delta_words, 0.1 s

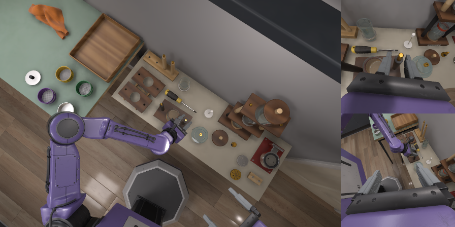R 144 580 -185, -52 67 53, 72 2 69, 94. L 72 901 93, 55 65 52, 69 0 -72, 36. Base. Camera 1794, 0 99 14, 100 0 0

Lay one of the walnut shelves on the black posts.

R right 0 L right 0 B500500500
